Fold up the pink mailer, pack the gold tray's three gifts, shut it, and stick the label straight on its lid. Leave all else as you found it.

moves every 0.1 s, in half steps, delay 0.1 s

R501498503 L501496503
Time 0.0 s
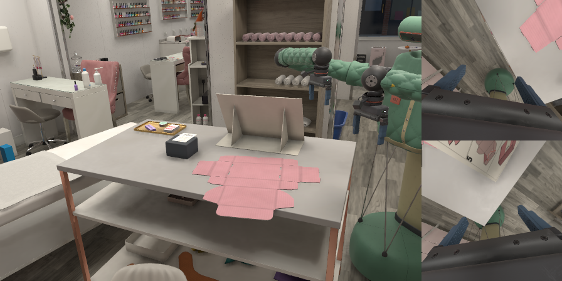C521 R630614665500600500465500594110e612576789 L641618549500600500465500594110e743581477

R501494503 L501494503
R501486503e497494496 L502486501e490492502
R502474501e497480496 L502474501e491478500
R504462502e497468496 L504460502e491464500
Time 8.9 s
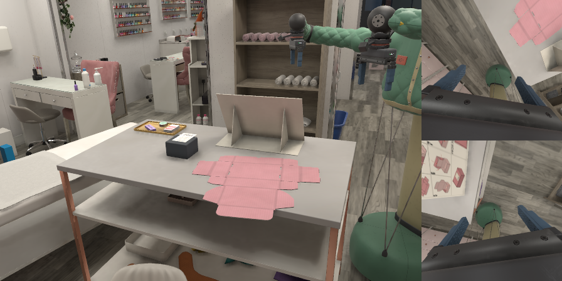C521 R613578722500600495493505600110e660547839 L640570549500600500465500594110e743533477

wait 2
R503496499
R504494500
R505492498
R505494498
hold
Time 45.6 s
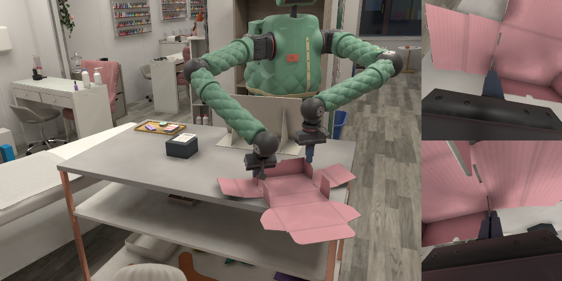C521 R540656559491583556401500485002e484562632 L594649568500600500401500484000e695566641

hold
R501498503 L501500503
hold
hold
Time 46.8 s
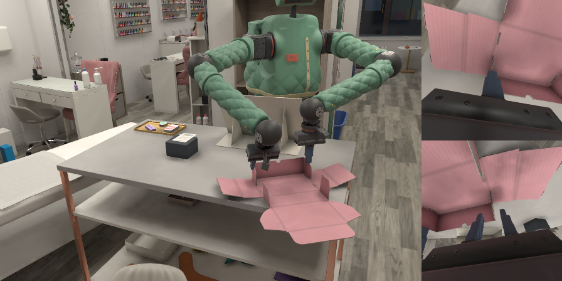C521 R541642545491583555401500485036e496557624 L594649568500600500401500484000e695566641

R516508406497498501500
R515514416
R511514439
R507506472498500499500
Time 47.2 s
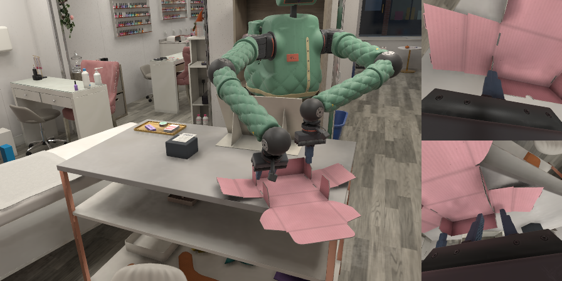C521 R544644525491583555401500484036e520564615 L594649568500600500401500484000e694566641

hold
hold
hold
R502496505499500502500
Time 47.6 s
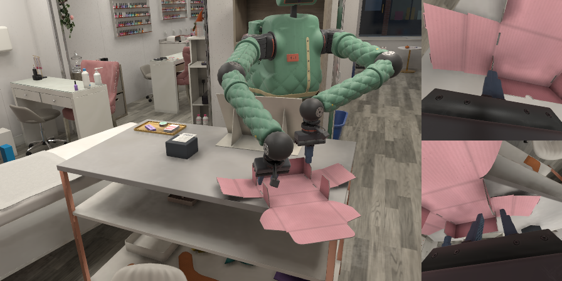C521 R544644523492584554401501484036e521565615 L594649568500600500401500484000e694566641

hold
hold
hold
hold
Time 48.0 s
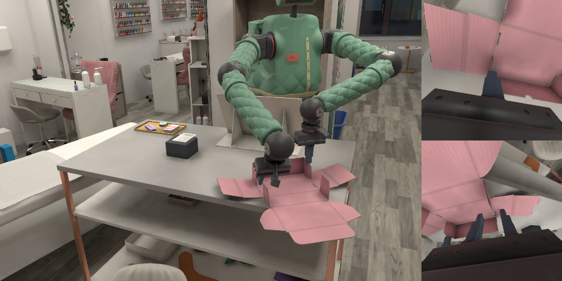C521 R545644523491584554401500484036e521565615 L594649568500600500401500484000e694566641

hold
R506520505
R511546505500498500500e576550490
R512562508e583556488
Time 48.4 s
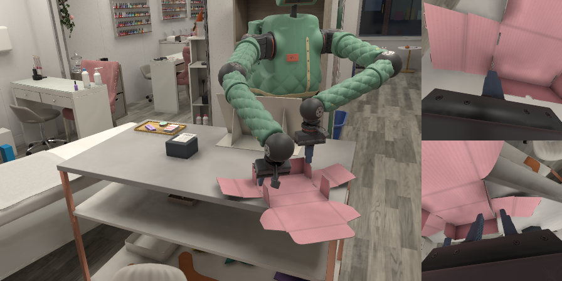C521 R546649523491584554401500484036e524567614 L594649568500600500401500484000e695566641

R506554505e579558493
R504532506e568552497
hold
hold
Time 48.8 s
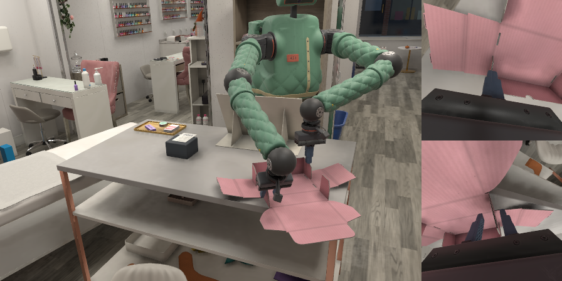C521 R546657523491584554401500483036e527572614 L594649568500600500401500484000e694566641

hold
hold
R501496507500500500464
hold
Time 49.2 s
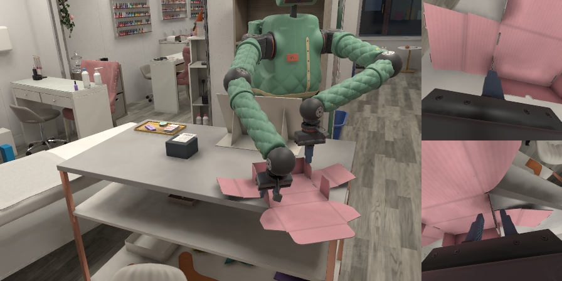C521 R546657523491584554401500483033e527572614 L594649568500600500401500484000e694566641

hold
hold
hold
hold
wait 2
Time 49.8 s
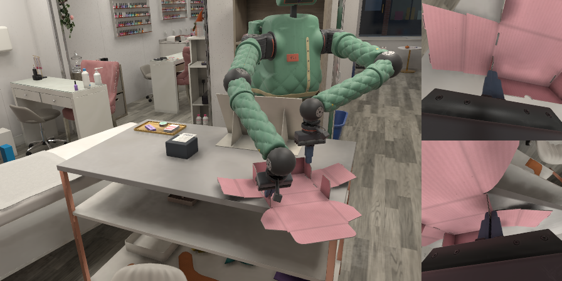C521 R546658523491584554401500483002e527572614 L594649568500600500401500484000e694566641

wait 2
R499492506493500501500
R498490508481500498500
R497486512469500494500
R496486514463500494500
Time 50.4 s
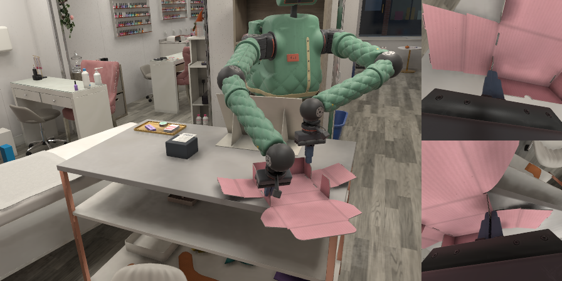C521 R546657524492589544401500484002e514567617 L594649568500600500401500484000e694566641

R497486516461500493500
R500486518461500493500e426476529
R500488518460500492500
R500488518460498492500
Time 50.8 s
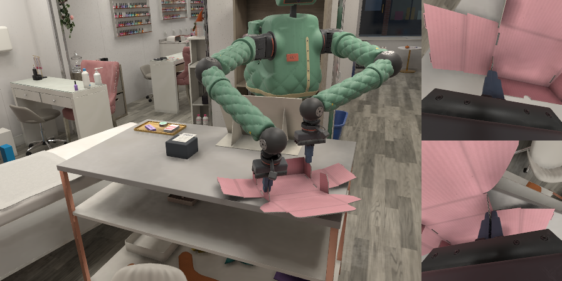C521 R546654527496598518401499484002e493559626 L594648568500600500401500484000e694565641

R498490519460498492500
R497492521460500492500
R497494521460500492500
R498494519461500495500
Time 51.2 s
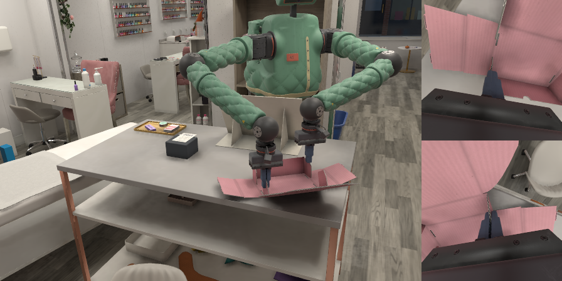C521 R545653531501599490401500484002e476556637 L594648568500600500401500484000e694565641

R498496519461500493500
R497498521460500492500e456506537
R496500522460498492500
R497502521461500495500
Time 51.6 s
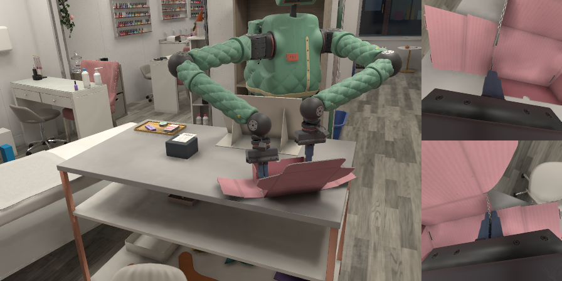C521 R544653535506592462401500484002e465556647 L594648568500600500401500484000e694565641

R500502520461500495500
R500504520461500493500
R498506519461498493500
R498508519461498493500
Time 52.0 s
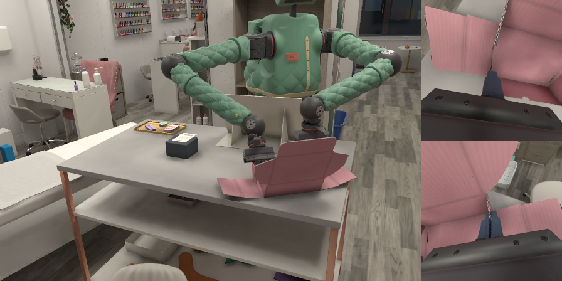C521 R544654538510578438401500484002e457561656 L594648568500600500401500484000e694565641

R498508519461500493500
R498510519463500494500
R499512517465500494500
R498514513476500495500
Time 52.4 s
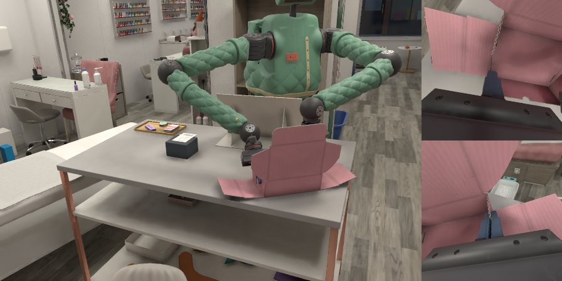C521 R543655541513558419401500484002e452569663 L594648568500600500401500484000e694565641

R499516506e509516491 L504504506501500503500
R502516501e510516489 L516478503498500508500
L533452500497500516500
L554452499496500527500
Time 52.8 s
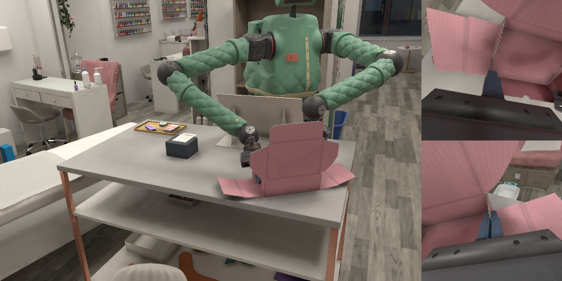C521 R543656542514557419401500484002e451569663 L597644568495600499401494484000e701565642

L569474500494500535500
L576490498493500539500e612548540
L573492499495500539500e603550544
L573492499495500539500e598560551
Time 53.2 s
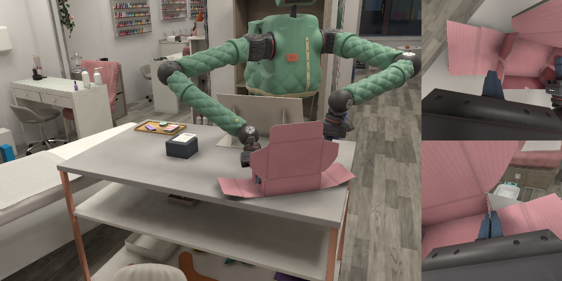C521 R543656542514557419401500483002e451569663 L611640568469595495406469485000e726572650

L575498500495500539500e590566554
L576512503493500539500
R500516500 L576526503493500539500
L580538505495500539500
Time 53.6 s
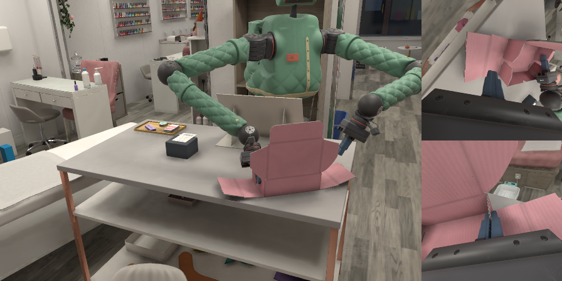C521 R543655542514557419401500483002e451569663 L627643567444582491418443487000e746586663

L575544505495500538500
L560560504494498531500e526588557
L543574503496498522500e505578540
L519552502
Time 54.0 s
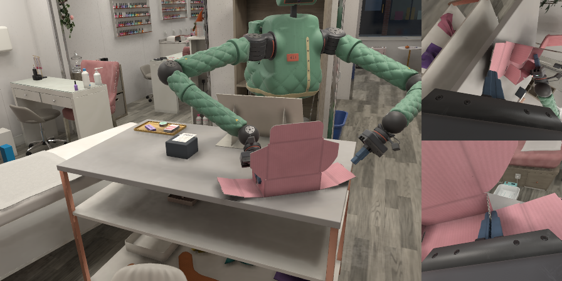C521 R543655542514557419401500483002e451569663 L640655568428568488433427489000e754604676

hold
L499498502
hold
hold
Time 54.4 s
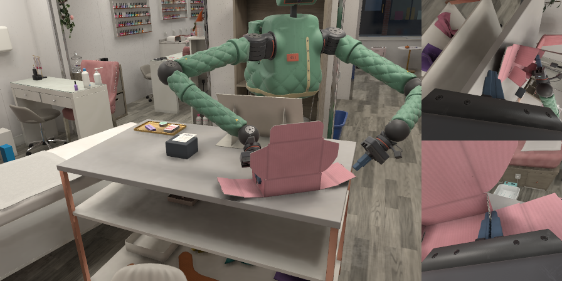C521 R543656542514557419401500483002e451569663 L641658568427567488434426489000e754606677

hold
R500520500
R500524500
hold
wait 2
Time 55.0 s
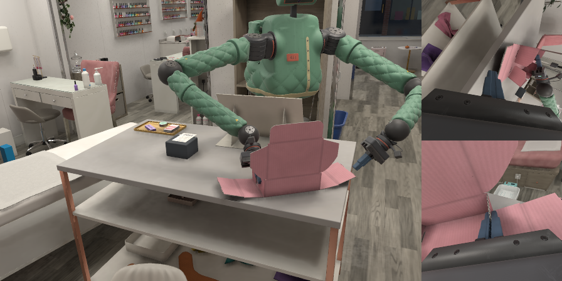C521 R543656542514557419401500483002e451569663 L641658568427567488434426489000e754606677

R500516500
R500510500
R500508500
hold
hold
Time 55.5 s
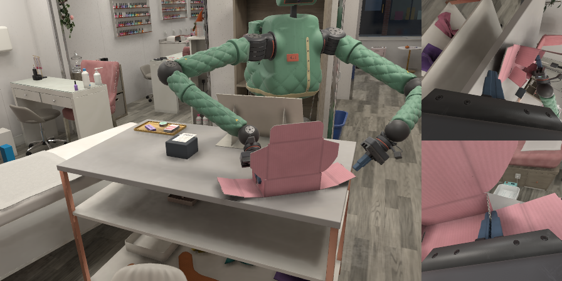C521 R543655542514557419401500483002e451569664 L641658568427567488434426489000e754606677

R500508500487502498507 L503496504
R500508500486502498500
R501508498486502498500
hold
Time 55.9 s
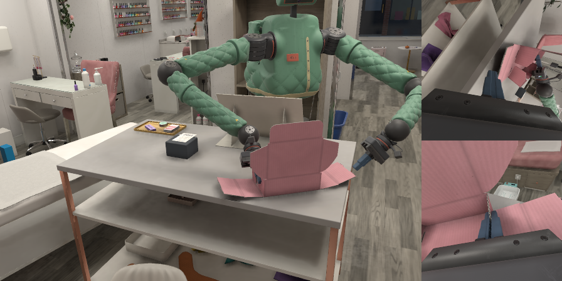C521 R543655542514556418401500483002e451569664 L641658568427567488434426489000e754606677

hold
hold
hold
hold
R499512497489502499508
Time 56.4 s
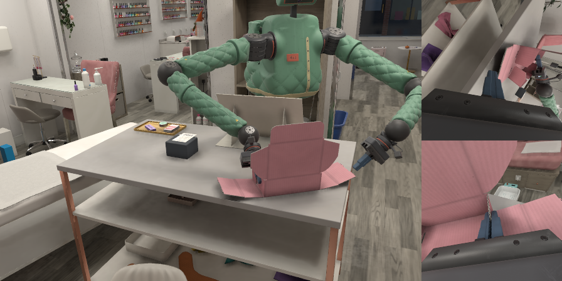C521 R544655542514555418401500483003e451569664 L641658568427567488434426489000e754606677

R501514494
R500516491
R501518489
R501520489
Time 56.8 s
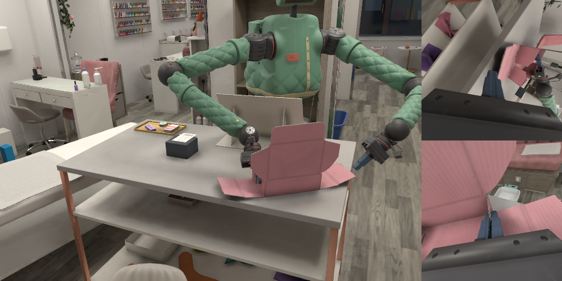C521 R544655541514554417401500483003e451570663 L641658568427567488434426489000e754606677

hold
hold
hold
R498522504502502501500
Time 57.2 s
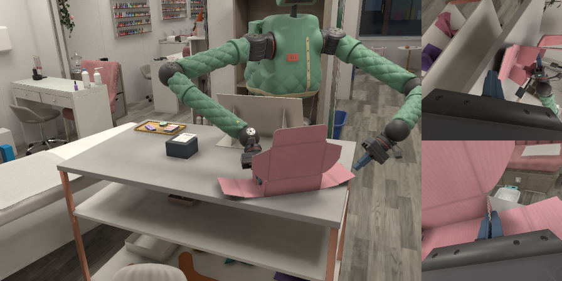C521 R544655540514553417401500483003e452571663 L641658568427567488434426489000e754606677

R498526504510502502500
R500526504508502502500
hold
R498518504500500500500
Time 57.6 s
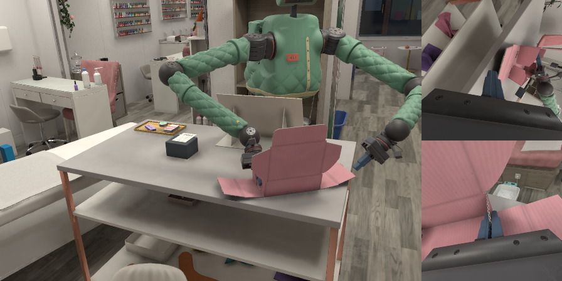C521 R544657540513558420401500484003e453569662 L641658568427567488434426489000e754606677

hold
hold
R498520508502500501504
R497524512508500502500
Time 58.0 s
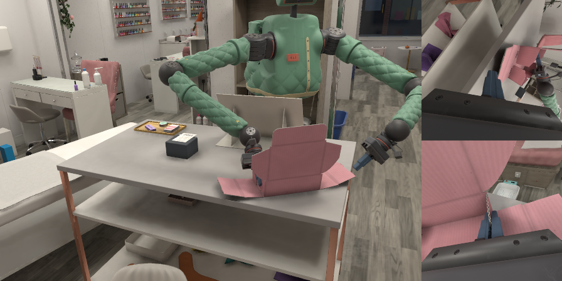C521 R544657540513559420401500484003e453569662 L641658568427567488434426489000e754606677

R498522513
hold
R498520510
hold
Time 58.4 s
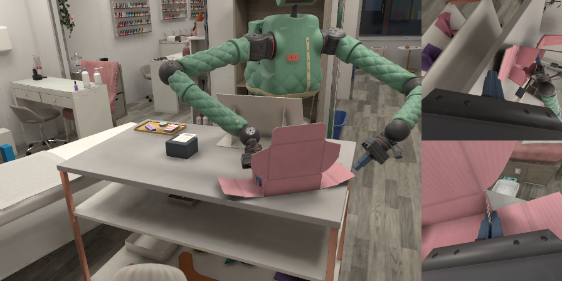C521 R544658541513562423401500483003e453568661 L641658568427567488434426489000e754606677

hold
hold
R497520507500502500490 L484506510499498502500
R497522507 L468514516
L459524512500498500500
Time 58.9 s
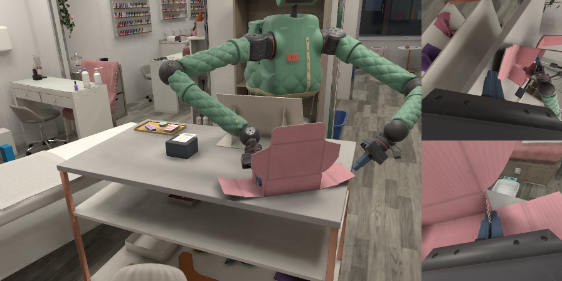C521 R544658541513562423401500483002e453568661 L638660569426567487434425488000e753607677

L463518498
L462490495
L465450494e479480474
L459426494e478466467
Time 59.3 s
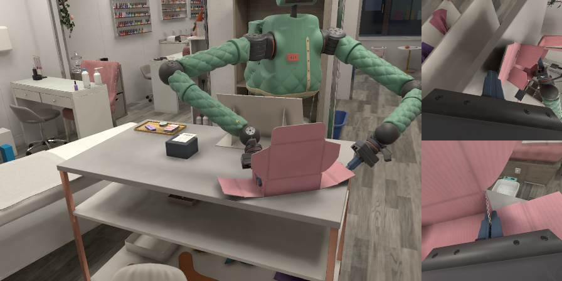C521 R544658541513562423401500483002e453568661 L630658568427567487434426488000e749606674

L452428493499500502530e472470465
L448440493498500504500
L451456492499500506540
L451468492499500506535
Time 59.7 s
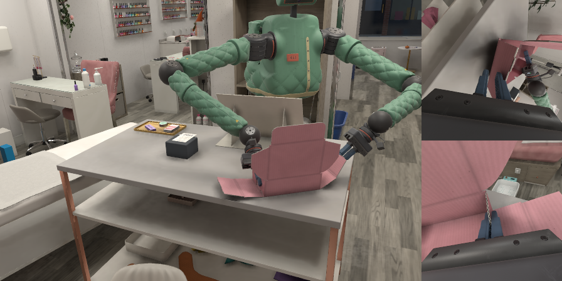C521 R544658541513562423401500483002e453568661 L620646567425565486436424488038e745601668

L452476493498500504536
L449482491
L447492490500500500504
L446502492e448500471
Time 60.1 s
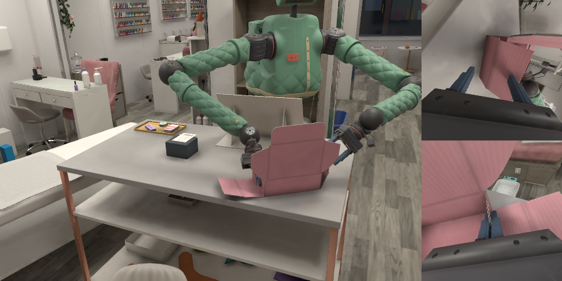C521 R544658541513562423401500483002e453568661 L609643564424564486437423488076e737601664

L442508492500500500497
L422510487499500497500
L410510484501500494489
L434510491503500484500
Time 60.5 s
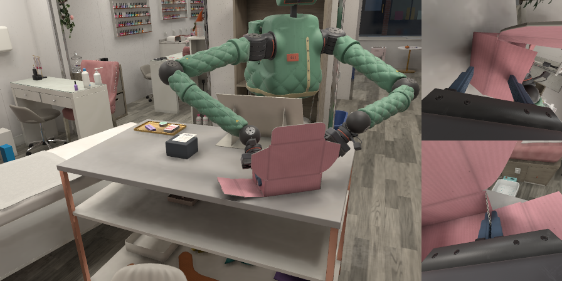C521 R544658541513562423401500483002e453568661 L594645562425565486436424488065e725601658

L472512498504500473495e446452461
L493514501506500465500e452438462
L495516502506500463497e445442463
L495518502506500463500e438452466
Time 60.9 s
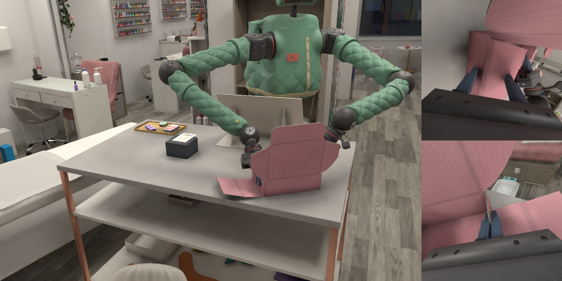C521 R543658541513562423401500484002e453568661 L591648561442581489420441485058e716588650

L493520501506500463500e430454467
L493522501506500463500
L493526501506502463497
L495530502506500463500
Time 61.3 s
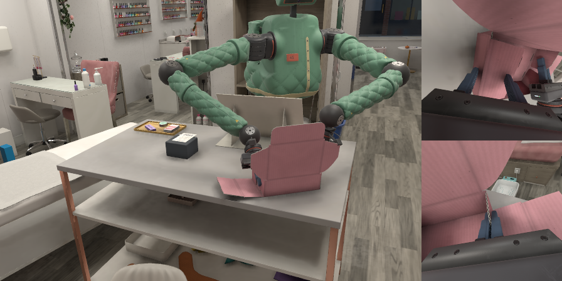C521 R543658541512562423401500484002e453568661 L590651561467594494407467483056e704577645

L495534502508500464492
L499536502508500464500
L499542502505500467490e412498489
L504542500491500473500e443496493
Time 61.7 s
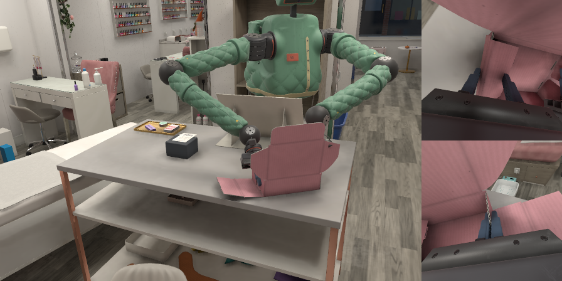C521 R543658541512563423401500484002e453568661 L592656561494600499402494482041e688572641

L504534495477500483490e477494498
L511524492469500492500e506494501
L509514491466500497490e513492500
L513506491466500497500
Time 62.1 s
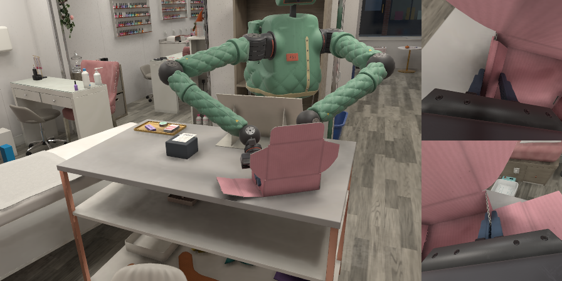C521 R543658541512563423401500485002e453568661 L594660559504598480402500482024e689567641

R502520505498498499500 L509502491469500496492
R502520505 L512500488467500495500
L510498487467500495493
L513498486467500495500e498492499
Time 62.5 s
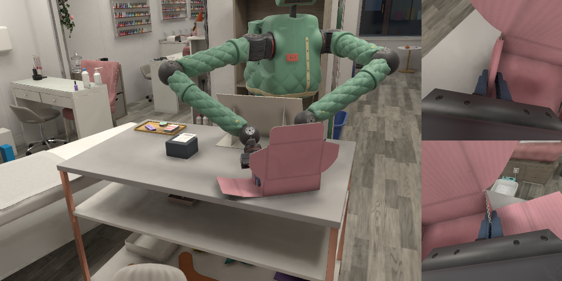C521 R543658541511563423401500485002e453568661 L595660557507591460401500483013e692563641

L513498486469498494493e492494498
Re510510487 L511500490479498497495e488498501
Le489510499
L509506495
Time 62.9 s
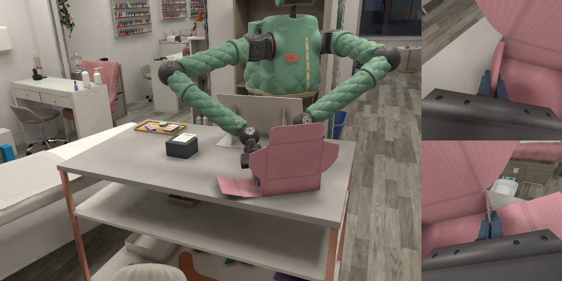C521 R543658541511563423401500485002e453568661 L596660556508585448401500483009e692560641

L508510497496498498497
L508518497496498498500
L508526497
L508534497
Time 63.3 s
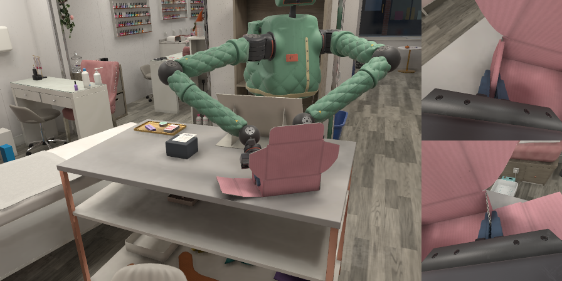C521 R543658541511562423401500485002e453568661 L596660556508584447401500484009e693561641

L508542497
L508548497498496499505
L510550498e482536500
Le482532500
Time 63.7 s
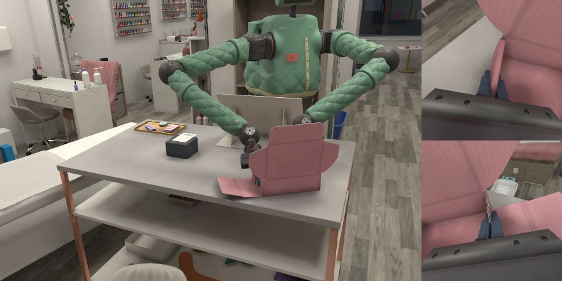C521 R543658541511562423401500485002e453568661 L596662556508584447401500484010e692563641

hold
hold
hold
hold
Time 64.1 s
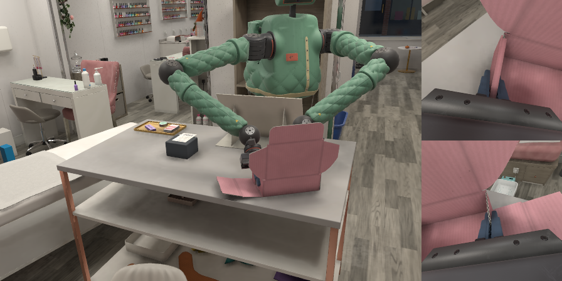C521 R543658541511563423401500485002e453568660 L596663556508585447401500484009e692563641

hold
R502498501500500500500
hold
R502498501
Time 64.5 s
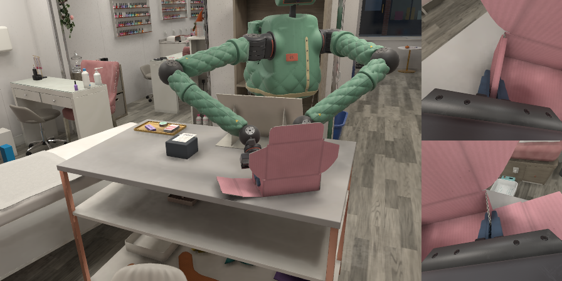C521 R542658541511563423401500485002e453568661 L596663556509585447401500483009e692563641

hold
R501496503500500500500
hold
hold
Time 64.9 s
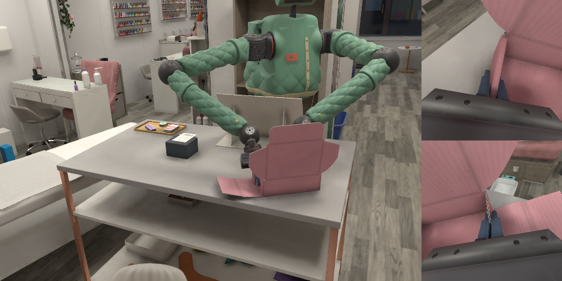C521 R542658542511564424401500485002e453568661 L596663556508585448401500483009e692563641

hold
R505508503496498500520 L507514490496500498500
R507518503494496499500 L504502486496504498500
R507518503 L503498484
R501510507
